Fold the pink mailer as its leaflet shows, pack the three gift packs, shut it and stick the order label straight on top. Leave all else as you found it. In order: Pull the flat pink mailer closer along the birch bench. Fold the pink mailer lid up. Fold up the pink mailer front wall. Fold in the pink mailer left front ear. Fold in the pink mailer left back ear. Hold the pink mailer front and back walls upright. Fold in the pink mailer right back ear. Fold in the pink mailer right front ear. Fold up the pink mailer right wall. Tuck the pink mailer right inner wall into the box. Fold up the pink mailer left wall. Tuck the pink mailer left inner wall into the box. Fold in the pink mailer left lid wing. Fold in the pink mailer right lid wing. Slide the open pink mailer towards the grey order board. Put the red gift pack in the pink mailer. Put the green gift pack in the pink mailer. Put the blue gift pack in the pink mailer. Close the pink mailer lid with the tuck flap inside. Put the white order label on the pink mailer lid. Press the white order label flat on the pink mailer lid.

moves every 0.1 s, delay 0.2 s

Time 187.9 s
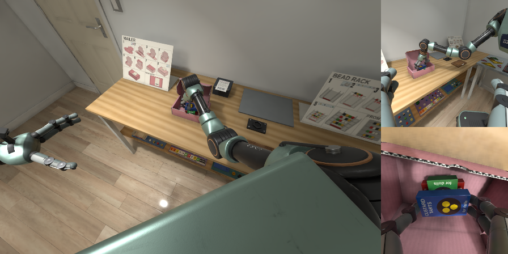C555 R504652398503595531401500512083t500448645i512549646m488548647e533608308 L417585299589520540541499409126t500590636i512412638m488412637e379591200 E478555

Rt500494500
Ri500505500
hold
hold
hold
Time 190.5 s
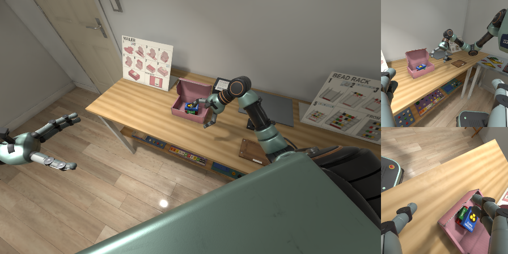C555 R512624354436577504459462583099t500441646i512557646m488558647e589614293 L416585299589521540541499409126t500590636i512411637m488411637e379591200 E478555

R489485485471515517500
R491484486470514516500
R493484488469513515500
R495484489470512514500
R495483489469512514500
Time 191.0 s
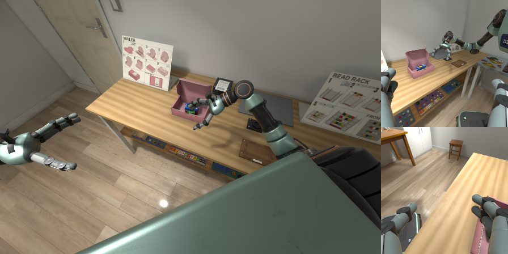C555 R506615347416553489490504599099t500441646i512557646m488558647e596611290 L416585299589521540541499409126t500590636i512411637m488411637e379591200 E478555

R496483489469511513500
R498489493479507509500
R499495497492503504500
R500499498
hold
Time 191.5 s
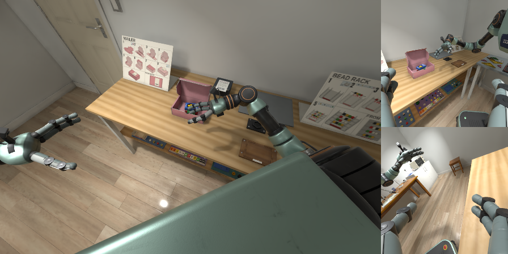C555 R503608343406531486501544590099t500441646i512557646m488558647e601610287 L416585299589521540541499409126t500590636i512411637m488411637e379592200 E478555

hold
hold
hold
L501499499
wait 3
B502503495
B508508485
L500500500 B515515472
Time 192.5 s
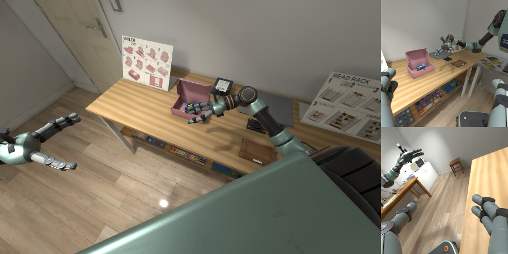C555 R503609343406531486501544590099t500441646i512557646m488558647e601610286 L416585299589521540541499409126t500590636i512411637m488411637e379592201 E478555

B521521461
B528527450
B533532440
B538536431
B541538425
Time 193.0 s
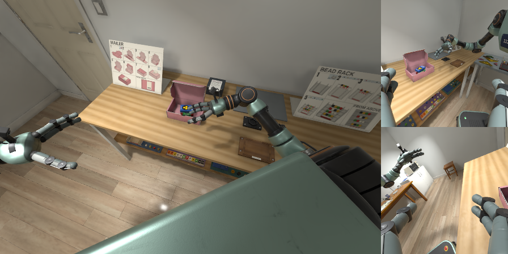C555 R503609343406531486501544590099t500441646i512557646m488558647e599610286 L416585300589521540541500409126t500590636i512411637m488411637e376592205 E478555

B543539423
B544540422
B544541420
B542538424
B539536430
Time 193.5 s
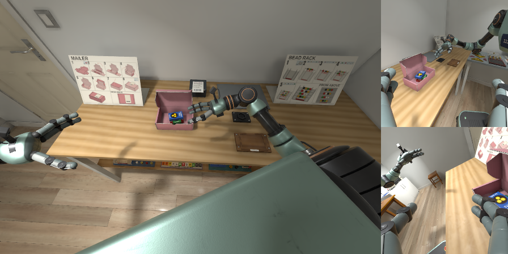C555 R503609343406531486501544590099t500441646i512557646m488558647e600610285 L416585300589520540541499409126t500590636i512411637m488411637e376592206 E478555

B536534434
B531529443
B525524454
B518518466
B512512477
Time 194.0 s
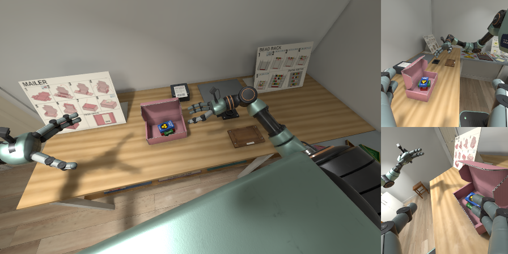C555 R504609342406532486501544590099t500441646i512557646m488558647e601609285 L417585299589520540541499409126t500590636i512411637m488411637e379592202 E478555

B506505489
hold
hold
hold
hold
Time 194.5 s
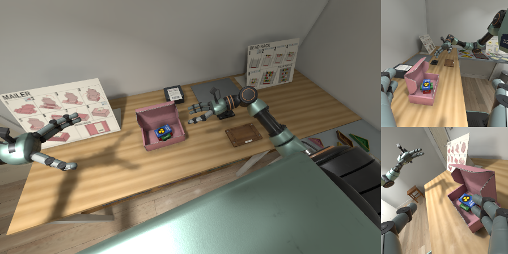C555 R504609342406531486501544590099t500441646i512557646m488558647e601609286 L417585299589521540541499409126t500590636i512411637m488411637e380592200 E478555

hold
R500501499 L500501499
R501506499e499507500 L501506498e500508501
R501514499e499516501 L501514498e500517501
R501522499e499523500 L501522499e501524501
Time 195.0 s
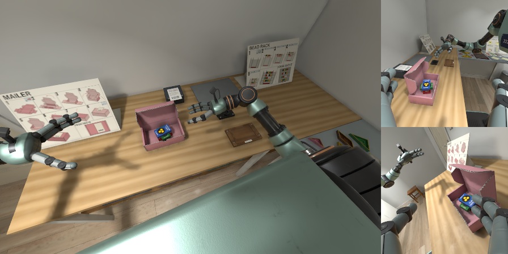C555 R504609342406531486501544590099t500441646i512557646m488558647e601610286 L417585299589520540541499409126t500590636i512411637m488411637e380593200 E478555

R500526499e498525498 L500526500e502526501
R500525499e498524499 L500525499e502525501
R501522499e498523500 L501522499e501524501
R501521499e499522501 L501520499e500523501
R501520499e499521501 L501519499e500522501
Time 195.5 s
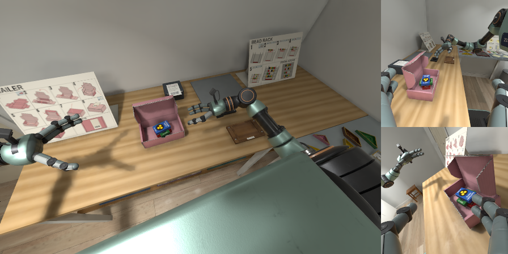C555 R503610342406531486501544590099t500441646i512557646m488558647e600612286 L417587299589520540541499409126t500590636i512411637m488411637e380594200 E478555

R501517499e500520501 L501518499e500520501
R501513499e501518503 L501513499e498518501
L500505499
hold
hold
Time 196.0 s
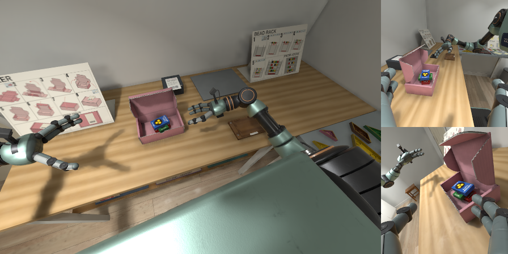C555 R504609342406531486501544590099t500441646i512557646m488558647e601610286 L417585300589520540541499409126t500590636i512411637m488411637e379592200 E478555

L501500498
R500500499
R500498502t500506500i500494500m500495500 L500502502
R500491513t500513500i500488500m500488500 L499513514
R500485524i500488500 L499524527500501500500
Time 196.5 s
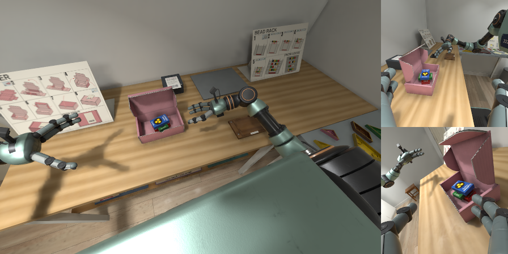C555 R503609343406531486501544590099t500441646i512557646m488557647e601610287 L417585300589521540541499409126t500590636i512411637m488411637e380593201 E478555

R500481531i500488500m500488500 L499531536500502500500
R500477536t500504500i500488500m500488500 L499538544500502501500
R499474540t500503500i500488500m500488500 L500543546500502501500
R498472542t500505500i500488500m500488500 L502547546500502501500
R494471542501499500500t500508500i500495500m500494500 L504550544500502501500
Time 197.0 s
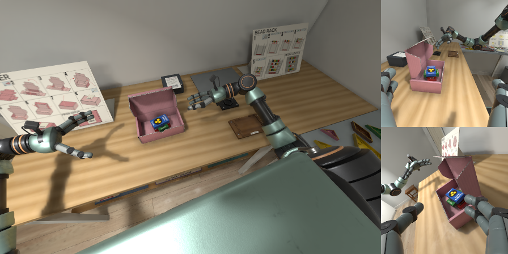C555 R503600357406531485501544590069t500454646i512540646m488541647e589608301 L416601317591520537538500408126t500590636i512411637m488411637e397611228 E478555

R485474537t500510500i500495500m500495500 L510553535
R474477530t500512500i500496500m500496500 L518557527500500501500
R462487513t500503499m500495499 L529554518
R459495498t500511498i500488498m500487498 L533543512
R473498494t500503500i500498500m500498500 L523526506
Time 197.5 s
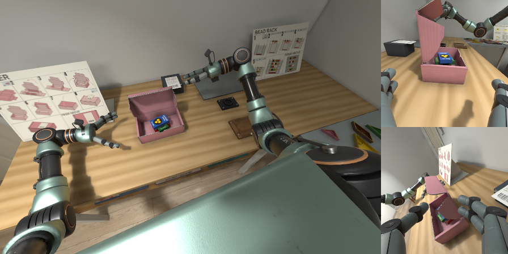C555 R495587377406531484499543590048t500466646i512530647m488531647e568602316 L421629336592520534535500406126t500590636i512411637m488411637e410612248 E478555

Rt500513498i500492499m500493499 L508507501
Rt500499501i500505501m500505501
R501500499
hold
hold
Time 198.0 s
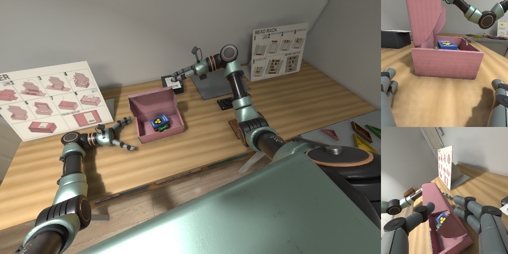C555 R486586376406531485500543590034t500474645i512525646m488525646e562604317 L429639339591521535536500407126t500590636i512411637m488411637e414613250 E478555

L499499500
hold
hold
L503498500t500497502i500502501m500501501
R497499497 L517498505t500488507i500510506m500509506
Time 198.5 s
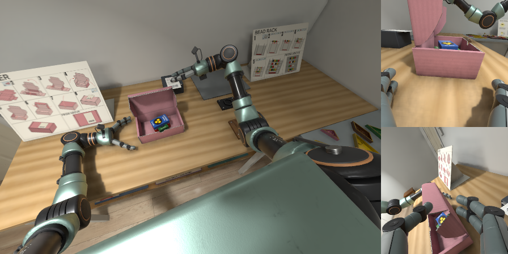C555 R485587376406531485500543590041t500470645i512529647m488529647e562604316 L429639339591521535536500407126t500590636i512411637m488411637e414613250 E478555

R493500496 L531499509t500486509i500513508m500512508
R491500496 L529499509t500487508m500512508
R491500496 L518499505500499500500t500490504i500511505m500512505
R491500495 Lt500500499i500499499m500501500
R490500495 L501499499t500492502i500507502m500507502
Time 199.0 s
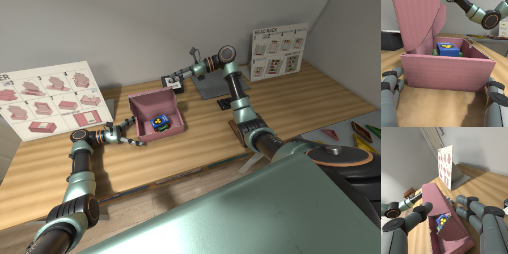C555 R482587375406531485500543590041t500470645i512529647m488529647e559605316 L439638343591521535536500407126t500577644i512422644m488422645e421615251 E478555

R490499495501499501500 L500499499t500481505i500515504m500514504
R491499496 Lt500474507i500520506m500520506
R493500496
R494500497 Lt500473506i500523507m500524506
Lt500479505i500518506m500519505
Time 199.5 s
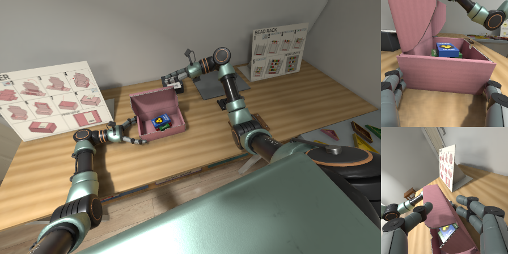C555 R478587373406531484499543590041t500470645i512529647m488529647e555606315 L440638343591521536537500407126t500574645i512425645m488425645e421615251 E478555

R499499499 Lt500483505i500515506m500516505
Lt500486504i500514505m500514504
Lt500487504i500512504m500513504
Lt500488504i500512504m500512504
Lt500482505i500516505m500516505
Lt500484505i500514505m500514505
Lt500485504i500513504m500513504
L501499499t500486504i500512504
Lm500512504
Lt500487504
L501499498i500511504
Lt500488504m500511504
L501499499i500510504
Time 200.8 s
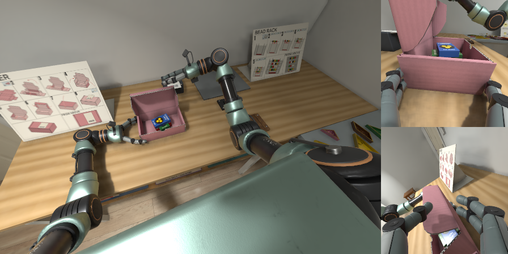C555 R476588372406531484499543590041t500470645i512529647m488529647e555606315 L440638343591521536537500407126t500575644i512425645m488425645e421616251 E478555

R503502494503500500500 Li500511504
R508507487507499501500
R511511482511497502500 Lt500481506i500516505m500516505
R512512479514496502500 Lt500472506i500523506m500523506
R510512478516495502500
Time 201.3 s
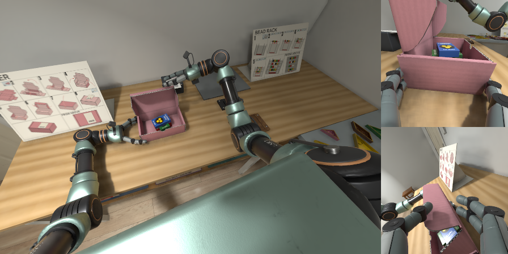C555 R478590369406531485497536593041t500470645i512529647m488529647e559609311 L440638343591521536537500407126t500575644i512424645m488425646e422616251 E478555

R508511477518494503500 Lt500476505i500520505m500521505
R507511477519493503500 Lt500479505i500517505m500518505
R506511476519493503500 Lt500482505i500515505m500516505
R506513478519494503500 Lt500485505i500512504m500513504
R505517482518494502500 Lt500487504i500510503m500511503
